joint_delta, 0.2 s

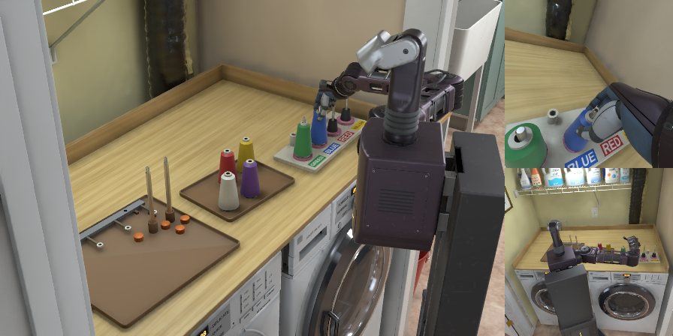R joints 97 122 -102 100 63 -46 63, 263 -634 121, 32 9 -94, 37 -93 4, 17, tips 12 18 104, 12 59 105, 6 38 53, -8 36 47, -18 35 43. Torso joints 826. Base. Camera 107 1213 1054, 16 -84 -52, -98 -19 0

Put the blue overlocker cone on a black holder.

R500499501499501499499485t501514497i502486496m500500500r500500500l501499501 B500500500
